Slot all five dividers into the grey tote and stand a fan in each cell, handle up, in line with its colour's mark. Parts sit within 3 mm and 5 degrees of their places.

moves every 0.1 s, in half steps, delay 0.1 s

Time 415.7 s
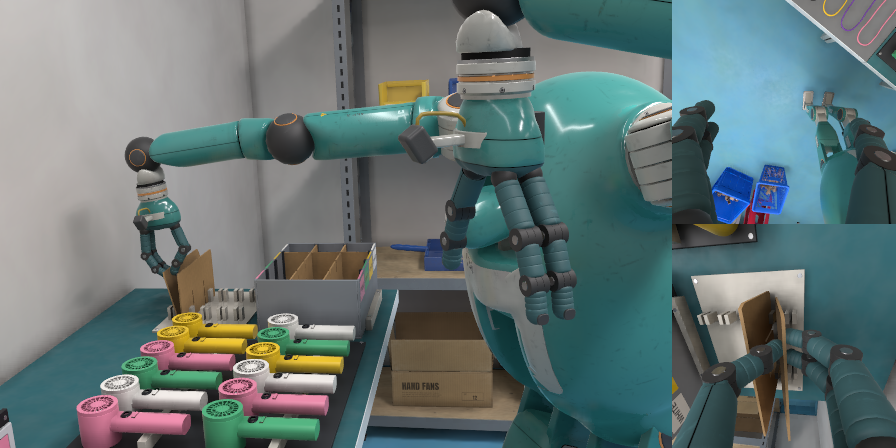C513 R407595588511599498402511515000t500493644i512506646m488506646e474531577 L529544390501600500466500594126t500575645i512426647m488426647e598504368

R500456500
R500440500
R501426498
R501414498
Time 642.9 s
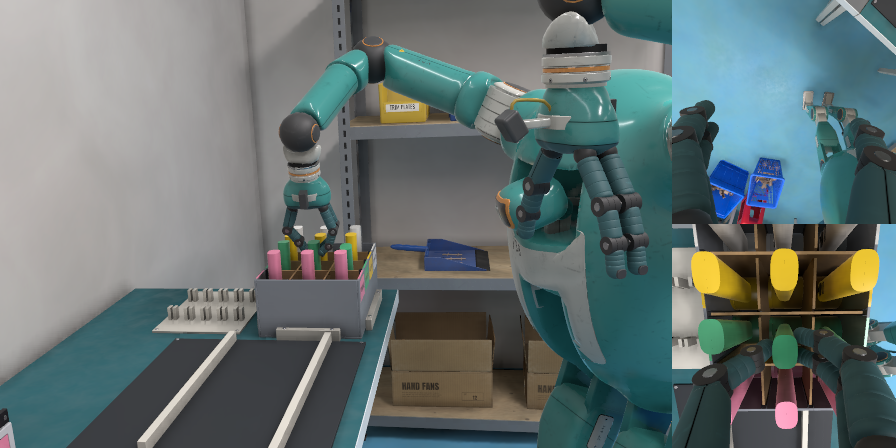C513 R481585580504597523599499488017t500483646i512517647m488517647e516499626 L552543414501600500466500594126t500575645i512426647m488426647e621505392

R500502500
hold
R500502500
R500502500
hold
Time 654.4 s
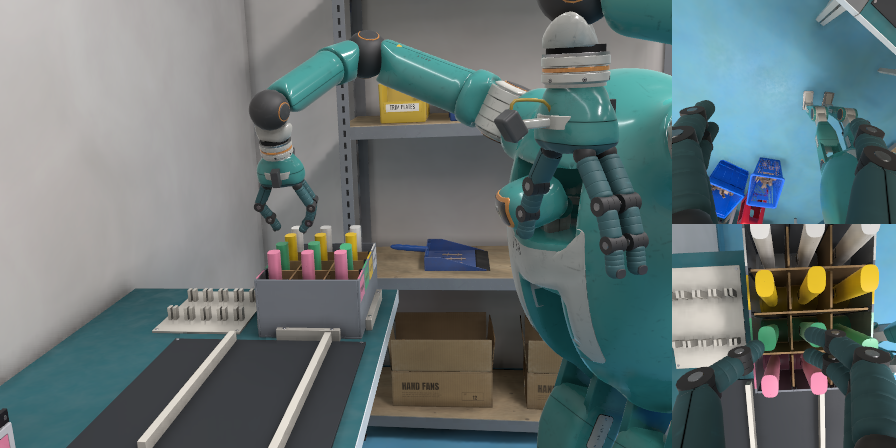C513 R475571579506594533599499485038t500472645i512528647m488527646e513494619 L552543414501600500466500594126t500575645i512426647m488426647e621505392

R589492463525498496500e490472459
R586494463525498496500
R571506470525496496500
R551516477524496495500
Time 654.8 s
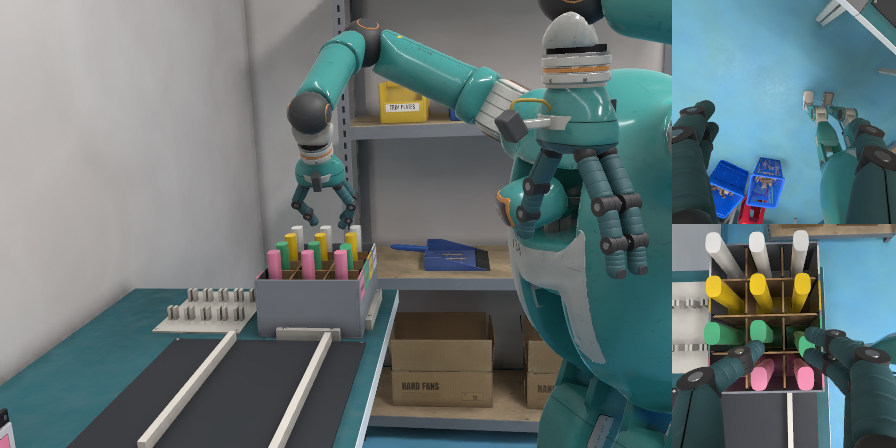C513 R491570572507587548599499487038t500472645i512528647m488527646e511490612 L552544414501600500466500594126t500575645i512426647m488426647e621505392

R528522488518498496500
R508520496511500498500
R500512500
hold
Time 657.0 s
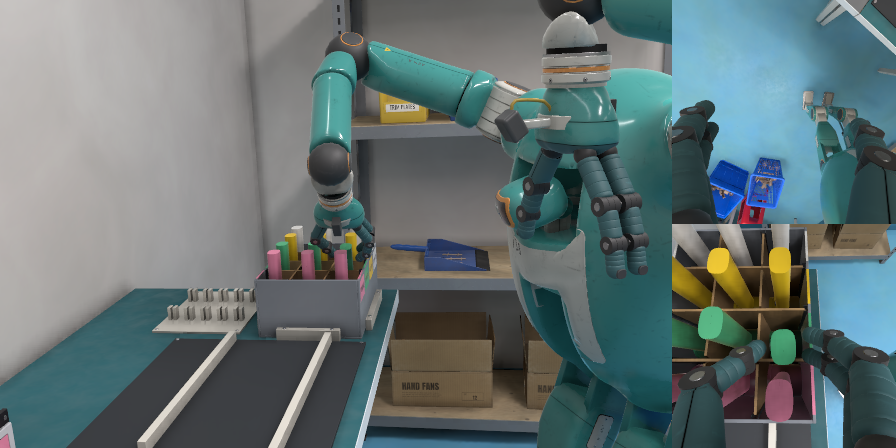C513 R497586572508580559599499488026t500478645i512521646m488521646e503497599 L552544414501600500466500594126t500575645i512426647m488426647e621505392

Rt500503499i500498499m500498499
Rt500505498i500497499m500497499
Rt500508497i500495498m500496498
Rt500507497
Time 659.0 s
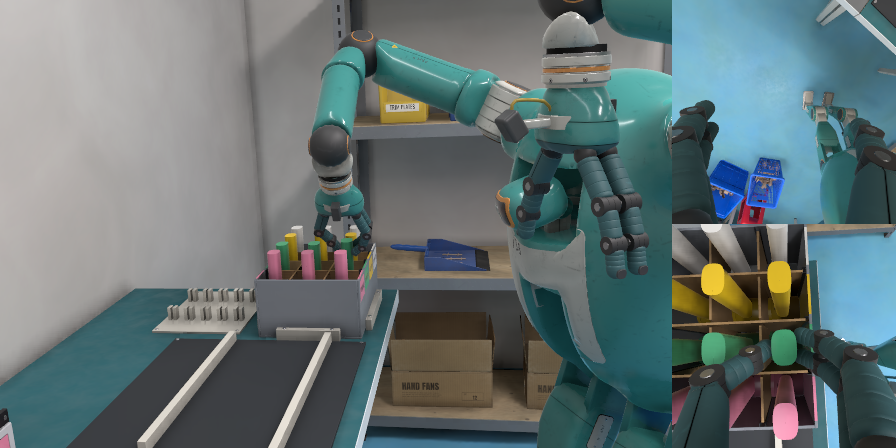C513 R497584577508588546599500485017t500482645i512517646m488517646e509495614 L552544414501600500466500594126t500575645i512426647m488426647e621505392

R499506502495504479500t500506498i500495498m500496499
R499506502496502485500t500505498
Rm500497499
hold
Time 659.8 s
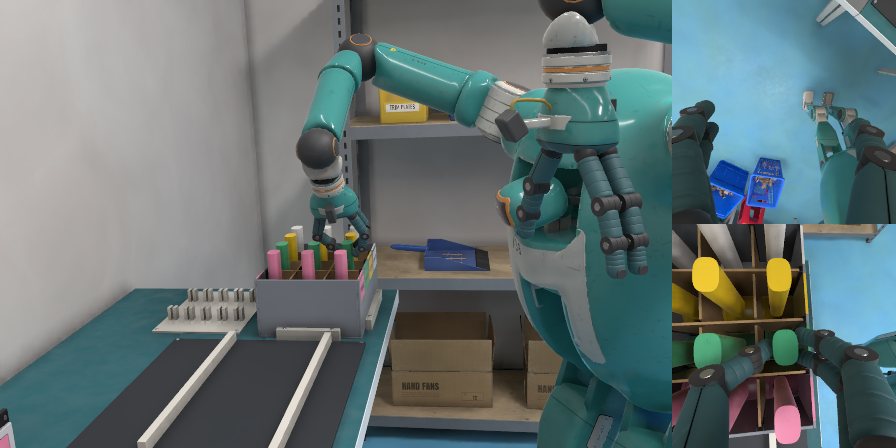C513 R497585577517588544598490483018t500482645i512518646m488517646e509497614 L552543414501600500466500594126t500575645i512426647m488426647e621505392

R500498500503502507500
R500498500504502515500
R498498499503500512500t500504499i500496499
hold
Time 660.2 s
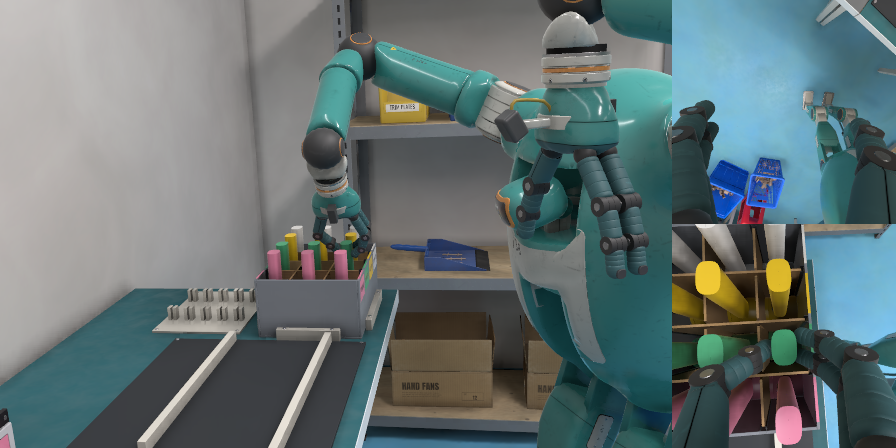C513 R497585577511588546598497482018t500482645i512517646m488517646e509496614 L552543414501600500466500594126t500575645i512426647m488426647e621505392

R500500500
hold
hold
hold
R501500498502500504500e500490493
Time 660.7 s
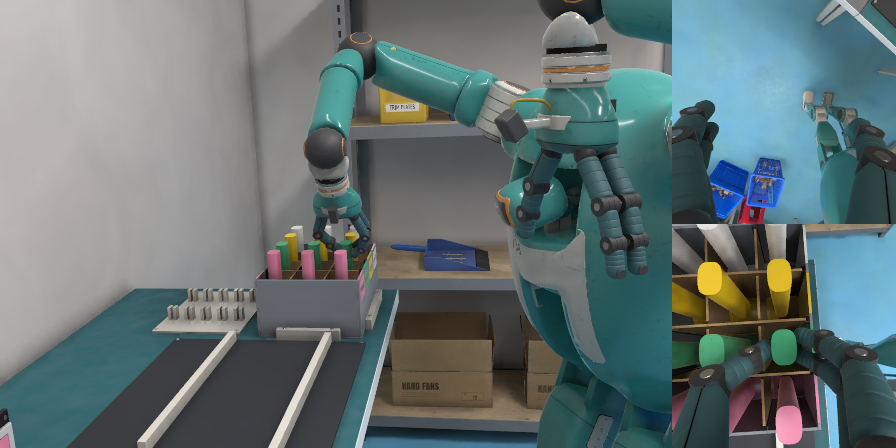C513 R497585577510588546598498482018t500482645i512517646m488517646e509496614 L552543414501600500466500594126t500575645i512426647m488426647e621505392

R501498498503498510500
R501498498503498507500
hold
hold
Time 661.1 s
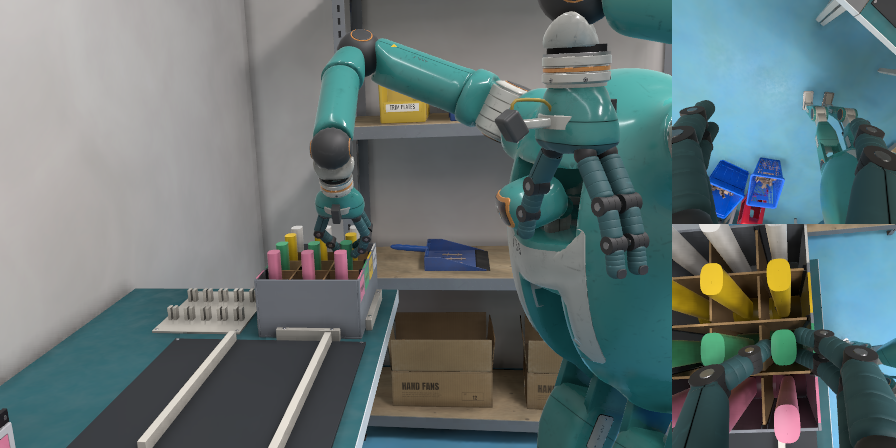C513 R497585577506588547599502483018t500482645i512517646m488517646e509495612 L552544414501600500466500594126t500575645i512426647m488426647e621505392

hold
R500498500497500498500
R499498502494500498500
R499500502496500499500
R502502501498500499500m500498500
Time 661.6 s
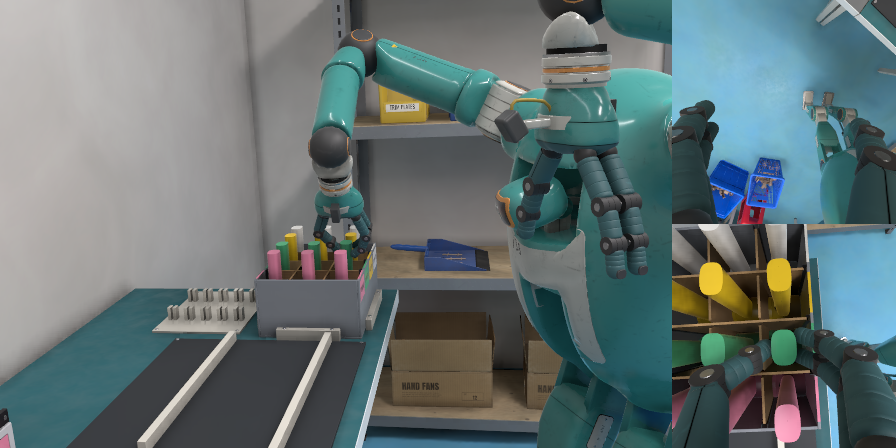C513 R497585577507589545599501483018t500482645i512517646m488517646e510495614 L552543414501600500466500594126t500575645i512426647m488426647e621505392

hold
hold
R500496500
R500494500
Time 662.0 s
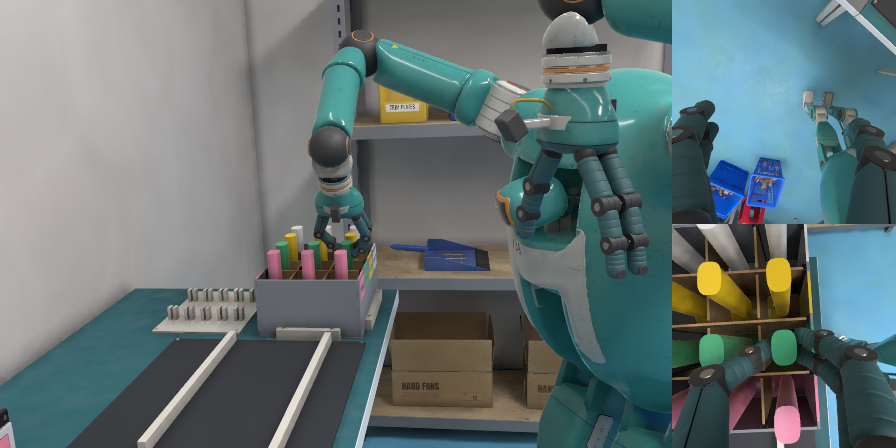C513 R497585577508589545599500483018t500482645i512517646m488517647e510495614 L552544414501600500466500594126t500575645i512426647m488426647e621505392

R498494499498500499500
R498498499495500496500
hold
hold
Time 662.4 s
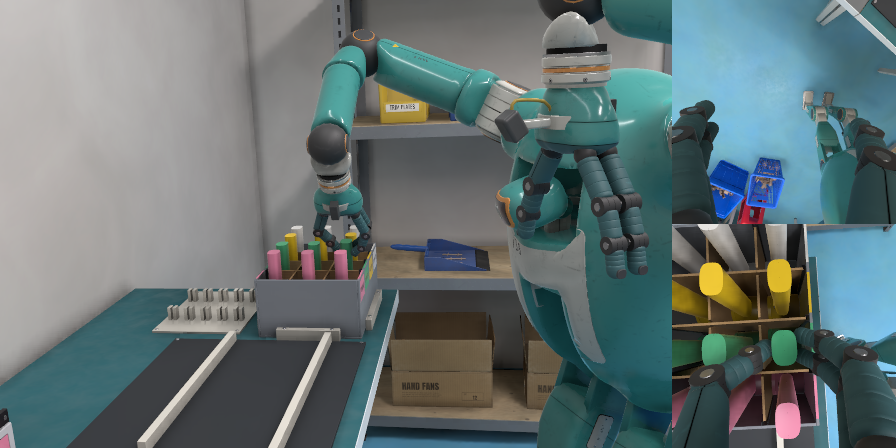C513 R497585577509590543599498483018t500482645i512517646m488517647e510495616 L552544414501600500466500594126t500575645i512426647m488426647e621505392

R501500498
hold
hold
R500500500
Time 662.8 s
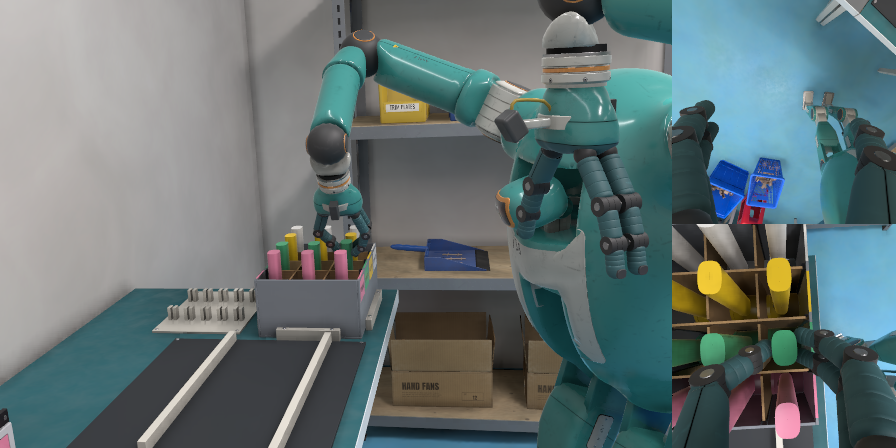C513 R497585577509590543599498483018t500482645i512517646m488517647e510495615 L552543414501600500466500594126t500575645i512426647m488426647e621505392

hold
R499500502498502499500
R499498502494504498500
hold
R500500500
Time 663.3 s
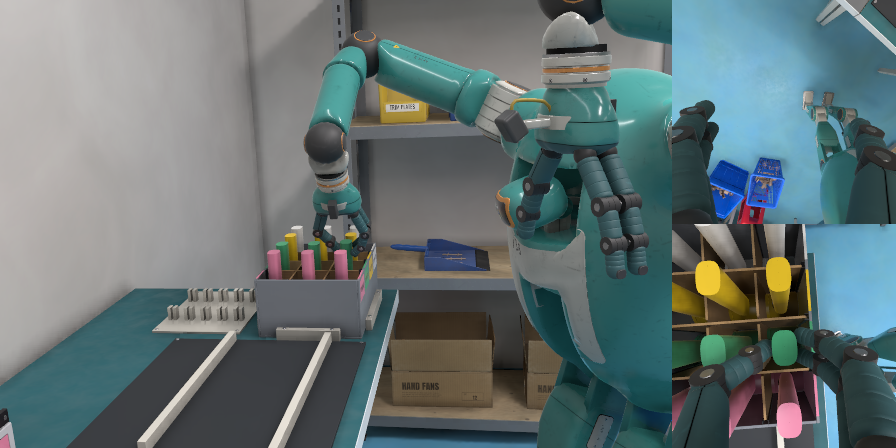C513 R497585577511591540598497481018t500482645i512517646m488517647e511496617 L552544414501600500466500594126t500575645i512426647m488426647e621505392

hold
hold
hold
hold
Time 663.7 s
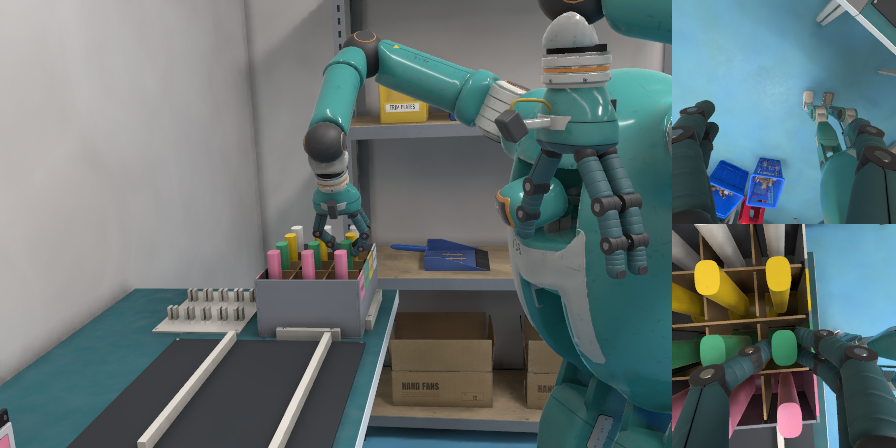C513 R497585577511591540598497481018t500482645i512517646m488517647e511496617 L552544414501600500466500594126t500575645i512426647m488426647e621505392

R500500500
R500502500
hold
R500502500
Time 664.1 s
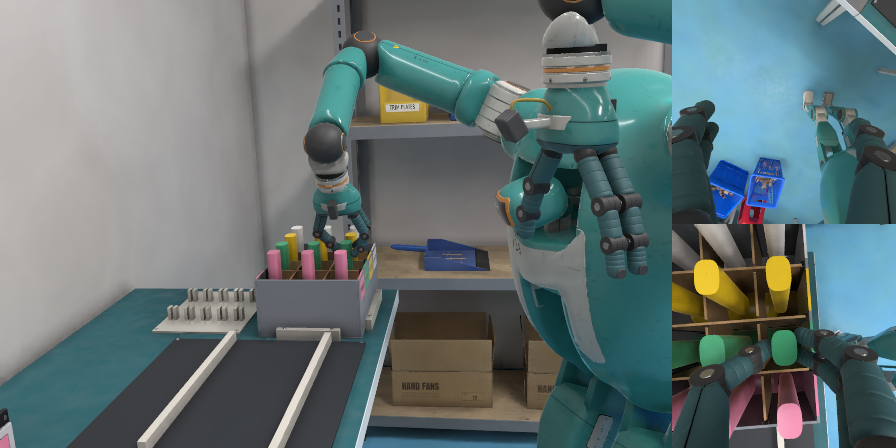C513 R497585577511591540598497481018t500482645i512517646m488517647e511496617 L552544414501600500466500594126t500575645i512426647m488426647e621505392

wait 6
R500500500
hold
hold
Rt500502499i500498499m500499499
Rt500499500i500499500m500499500
Rt500498500i500502500m500502500
Rt500497500i500503500m500503500
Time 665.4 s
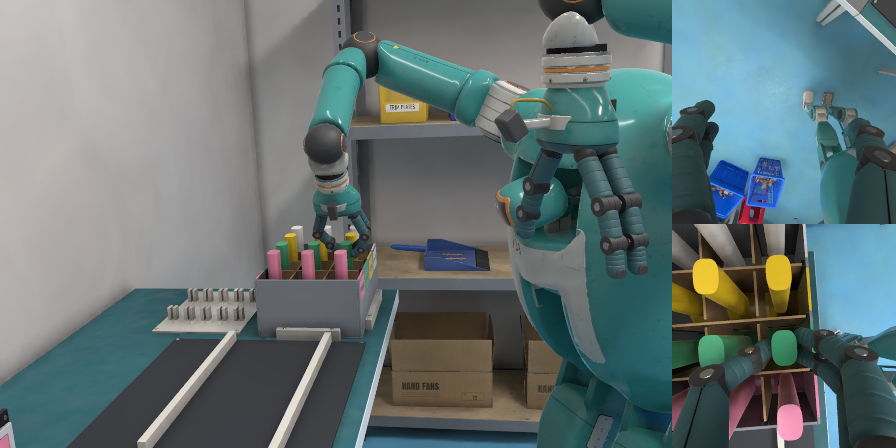C513 R497585577511591540598497481020t500481645i512518647m488518647e511496617 L552544414501600500466500594126t500575645i512426647m488426647e621505392

Rt500496500i500505500m500505500
R500502500t500492500i500508500m500508500
Rm500507500
hold
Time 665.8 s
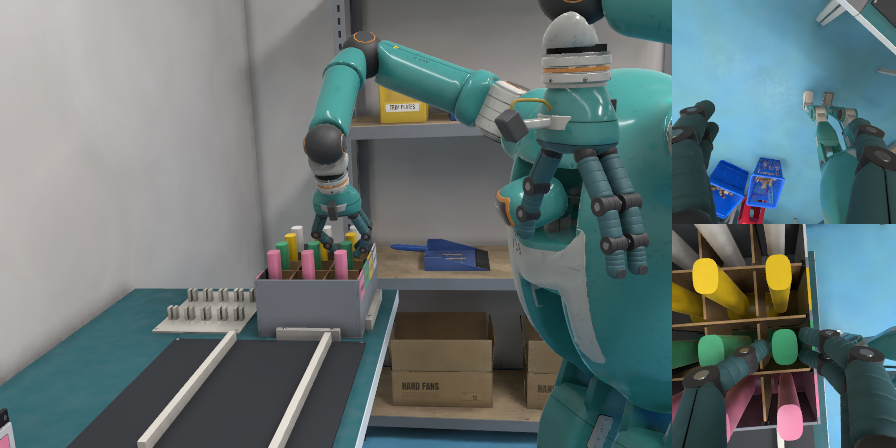C513 R497586577511591540598497481033t500474646i512525647m488525647e511496617 L552544414501600500466500594126t500575645i512426647m488426647e621505392

hold
Ri500501500
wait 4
R500494500
R500484500
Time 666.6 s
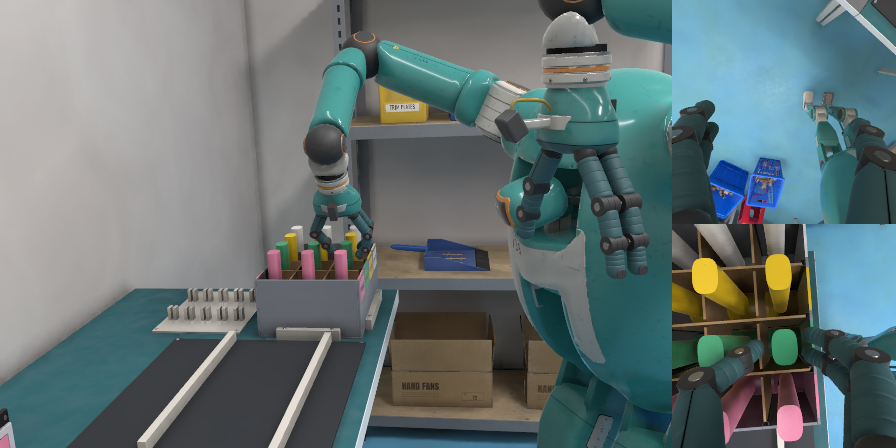C513 R497585577511591540598497481037t500472645i512527647m488527647e511496617 L552544414501600500466500594126t500575645i512426647m488426647e621505392

R501468498
R501452496
R502436484496506505500
R503428468492512511500e519468504
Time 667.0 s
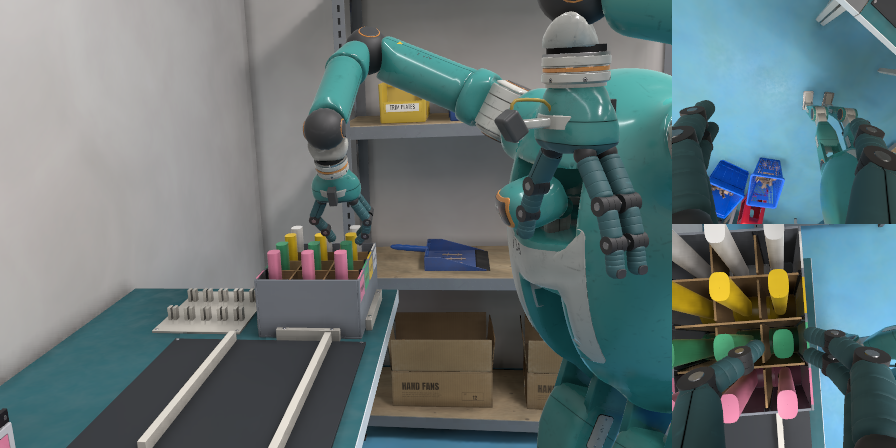C513 R497575576510592539598498480037t500472645i512527647m488527647e514493619 L552544414501600500466500594126t500575645i512426647m488426647e621505392

R508440451488518516500e513466492
R510458435488522521500
R509478425486522522500
R511492419485522521500
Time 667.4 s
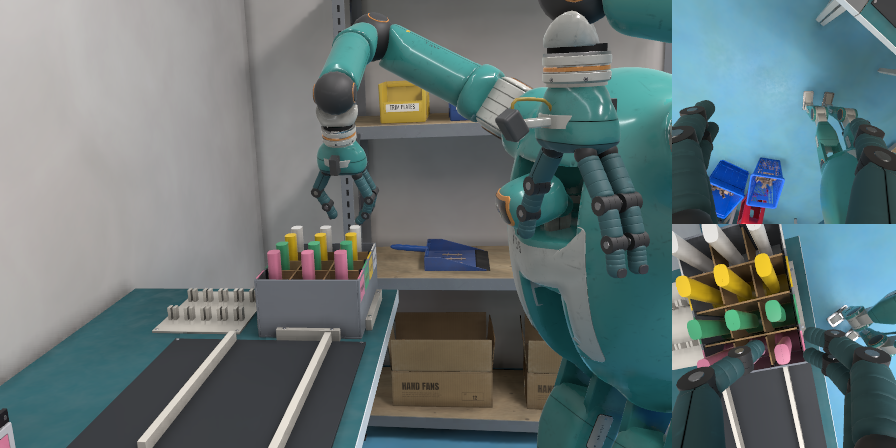C513 R499565564502595530594508467037t500472645i512527647m488527647e516487617 L552544414501600500466500594126t500575645i512426647m488426647e621505392

R511500419486522519500e486480451
R509506425487518518500e487480446
R507506446491514513500
R505504466494508508500
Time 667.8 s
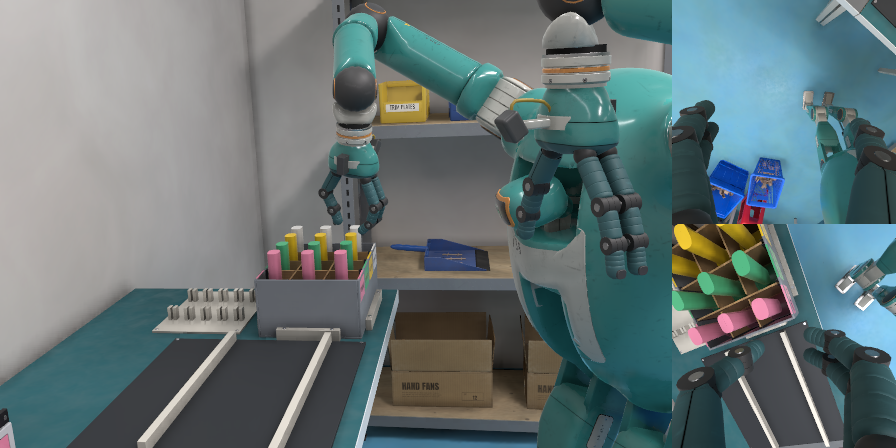C513 R501566546492597521585518451037t500472645i512527647m488527647e512483605 L552544414501600500466500594126t500575645i512426647m488426647e621505392

hold
R501502498
R500500500
hold
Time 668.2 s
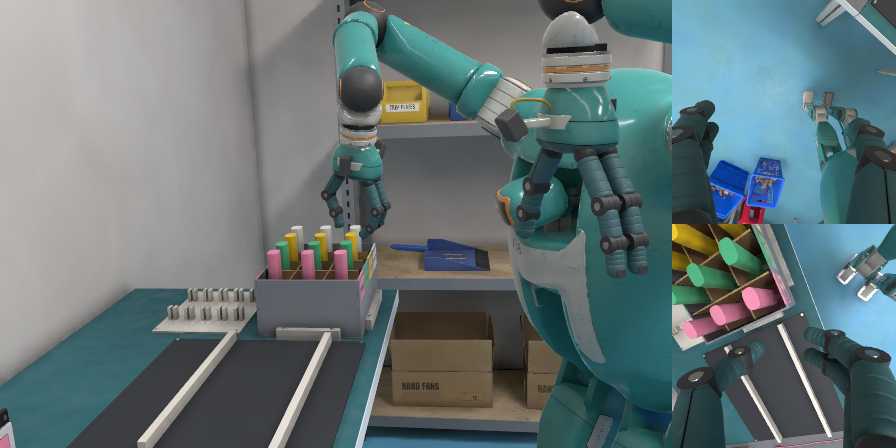C513 R502566545491598520585518450037t500472645i512527647m488527647e512482603 L552543414501600500466500594126t500575645i512426647m488426647e621505392

hold
hold
hold
hold
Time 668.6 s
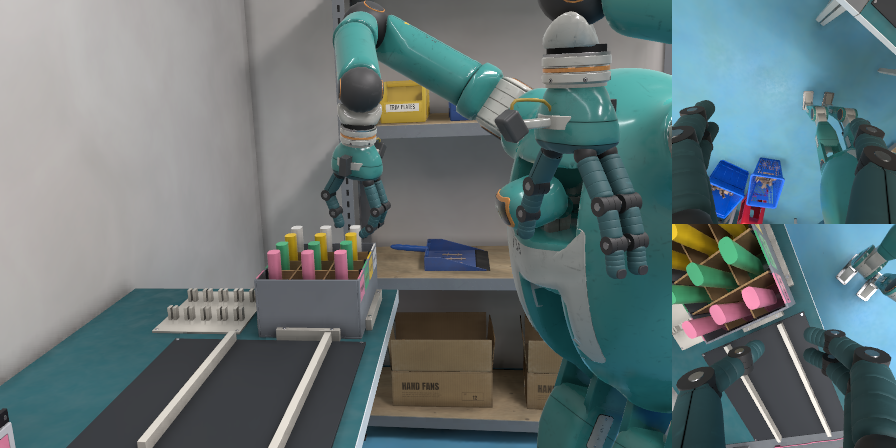C513 R502566544491598520585518450037t500472645i512527647m488527647e512482603 L552544414501600500466500594126t500575645i512426647m488426647e621505392

hold
hold
hold
hold
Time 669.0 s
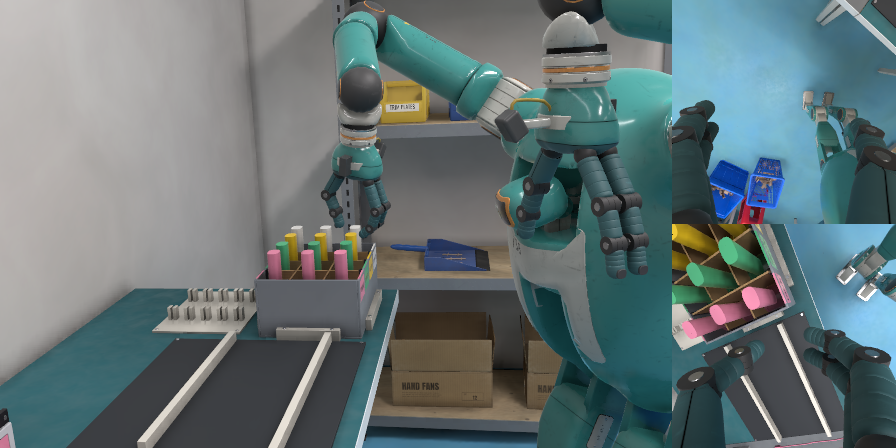C513 R502566544491598520585518450037t500472645i512527647m488527647e512482603 L552544414501600500466500594126t500575645i512426647m488426647e621505392

done
